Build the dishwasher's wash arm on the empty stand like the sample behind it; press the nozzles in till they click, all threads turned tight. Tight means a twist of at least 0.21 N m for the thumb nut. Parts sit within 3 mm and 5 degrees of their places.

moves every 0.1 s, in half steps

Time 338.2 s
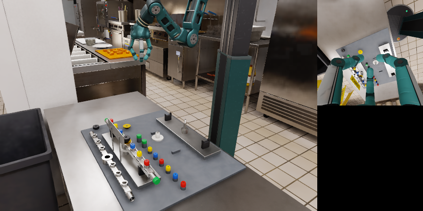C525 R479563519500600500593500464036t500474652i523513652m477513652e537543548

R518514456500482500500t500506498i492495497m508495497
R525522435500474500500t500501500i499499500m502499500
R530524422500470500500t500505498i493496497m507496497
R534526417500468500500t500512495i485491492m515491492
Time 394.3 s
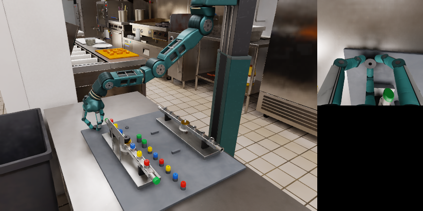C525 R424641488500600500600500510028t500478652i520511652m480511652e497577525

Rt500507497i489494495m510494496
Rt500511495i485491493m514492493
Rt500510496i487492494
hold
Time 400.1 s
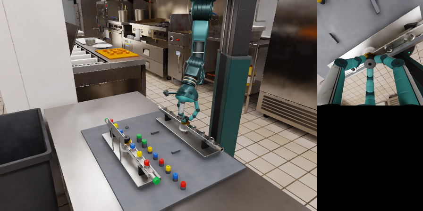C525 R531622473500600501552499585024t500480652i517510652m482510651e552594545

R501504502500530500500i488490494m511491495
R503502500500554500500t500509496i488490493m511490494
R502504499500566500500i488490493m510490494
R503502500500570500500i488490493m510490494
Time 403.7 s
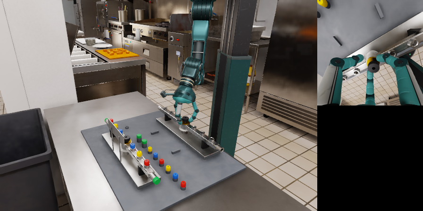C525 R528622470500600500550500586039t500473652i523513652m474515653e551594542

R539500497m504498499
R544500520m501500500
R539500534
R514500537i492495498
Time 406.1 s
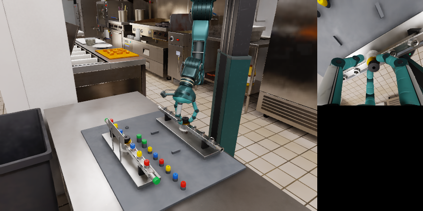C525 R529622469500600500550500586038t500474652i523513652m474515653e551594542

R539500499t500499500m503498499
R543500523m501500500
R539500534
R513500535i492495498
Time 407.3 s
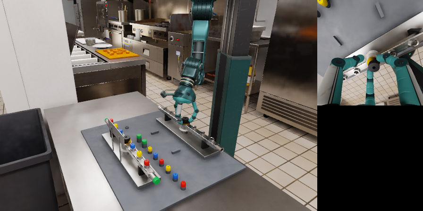C525 R529622469500600500550500586038t500474652i523513652m474515653e551594542

R539500499m503498499
R543500523m501500500
R538500532i493496498
R504500519i492495498
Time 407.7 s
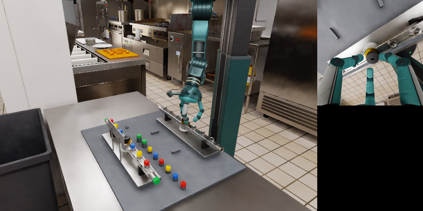C525 R536622473500600500550500586039t500472652i526515653m477513653e553595546

R469502505i497498499
R468502500
Ri501500501
hold
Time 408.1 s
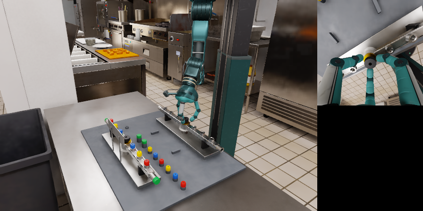C525 R531622473500600500550500586037t500472652i523513652m477513653e552595546

hold
hold
hold
hold
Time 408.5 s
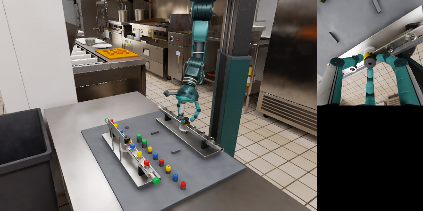C525 R532622473500600500550500586038t500473652i524514653m477513653e552595546

R499502498
hold
R500500500
hold
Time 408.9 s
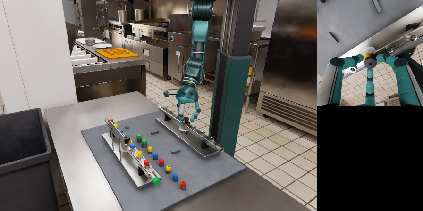C525 R531622473500600500550500586038t500473652i524514653m477513653e552595546

hold
R489500520
R479500532
R477500509
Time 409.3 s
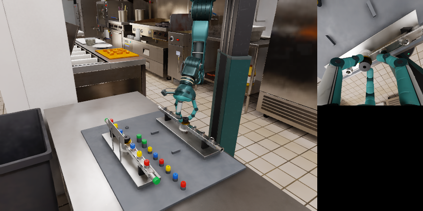C525 R529622477500600500550500586038t500472652i523514653m477514653e552595549

R481498474
R495500455
R509500450
R527500469m508495497
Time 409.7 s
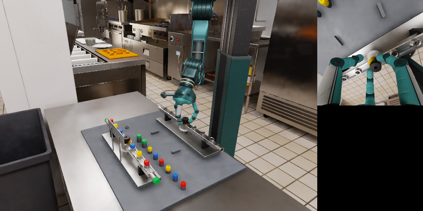C525 R529622469500600500550500586039t500472652i524514653m475514653e551594542

R541500495m504498498
R542500522i498499499m501500500
R540500535
R514500537i491495497
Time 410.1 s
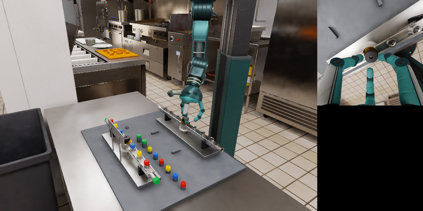C525 R536622474500600500550500586039t500472652i525514653m477513652e553595546

R483500534i496498498
R461502525t500501500i499500500
R452504519t500506499
R462502495t500508499i501501501
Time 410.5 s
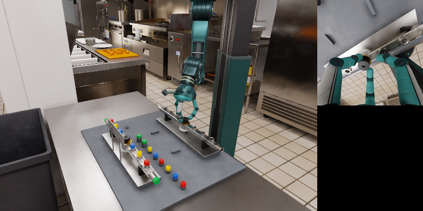C525 R529622477500600500550500586038t500472653i523513652m477513653e553595550

R477498467
R496500453t500501500
R510500451t500499500
R525502473m508496498
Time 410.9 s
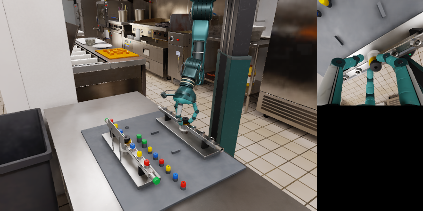C525 R529622470500600500550500586039t500474653i524514653m474515653e551594542

R539500497m503498499
R542498522m500500499
R539500534i493496498m499500500
R514502537i491495497
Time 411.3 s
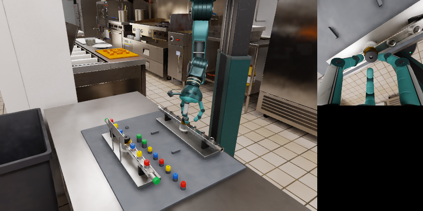C525 R536622474500600500550500586038t500473653i525514653m477513652e553595546

R483502534i496498499
R461500525i499500500
R452502519i501501500
R460502496t500508498
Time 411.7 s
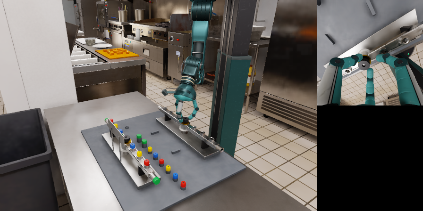C525 R529622477500600500550500586038t500471653i523513652m476514652e553595549

R478500469
R496500453t500501500
R509500450t500499500
R526500471m508496498
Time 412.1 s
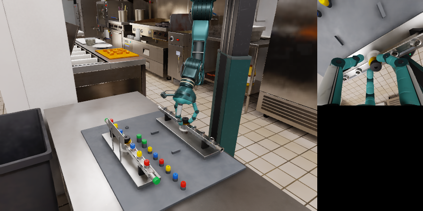C525 R529622469500600500550500586038t500473652i524514652m475514653e551594542

R540500498m503498499
R543500523i498499500
R539500534i493496499m499500500
R513500535i491495498
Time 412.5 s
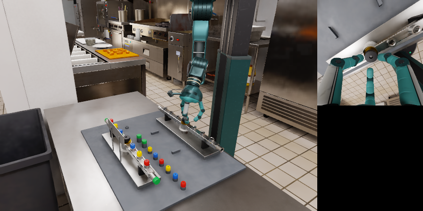C525 R536622474500600500550500586038t500473652i525514653m477513652e553595546

R483500534i496498499
R460502526i499500500
R452504519i501501500
R463502497t500508498
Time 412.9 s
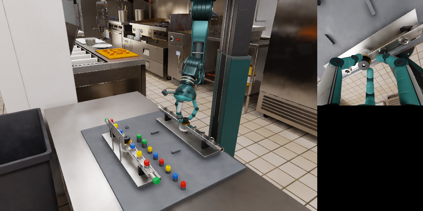C525 R529622477500600500550500586038t500472653i523513652m476514652e553595549

R478498469
R496500453t500501500
R509500450t500499501m506497499
R524500471m507496498
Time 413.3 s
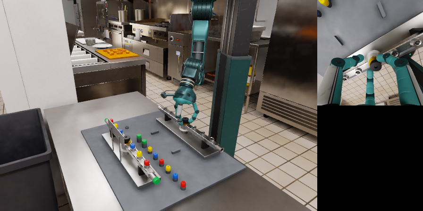C525 R529622469500600500550500586038t500473653i524514652m475514653e551594542

R540500498t500499500m503498499
R543500523m501500500
R538500532i493496499
R502500520i492495498
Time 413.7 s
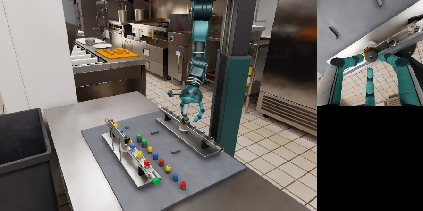C525 R536622473500600500550500586040t500473652i526515653m477513652e553595546

R469502505
R468502500i499500500
hold
hold
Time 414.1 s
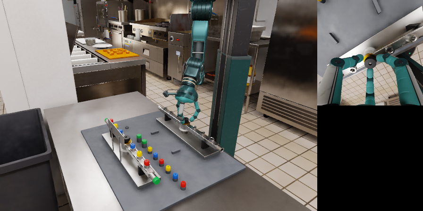C525 R531622473500600500550500586037t500473652i523513652m477513652e552595546

hold
hold
hold
R488500518
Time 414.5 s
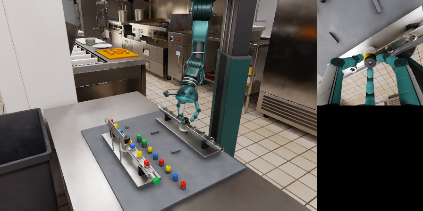C525 R531622474500600500550500586037t500473652i523513652m477513652e552595546

R479500532
R477500509
R483500473
R496500453
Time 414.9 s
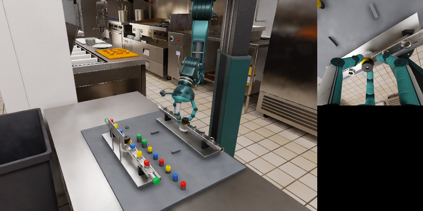C525 R528622474500600500550500587042t500473652i523513652m470517654e552595546

R510500451
R526500471m507496498
R539500497
R542500522m501500499
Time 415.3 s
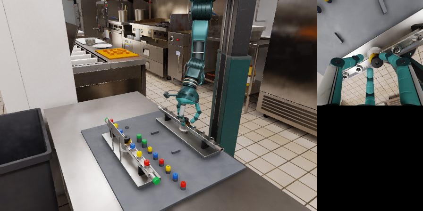C525 R532622470499600500550500586043t500473652i530518654m477513652e552594542

R539500534m499500500
R514500537i491495497
R484500533i496498498
R462502527i499500500
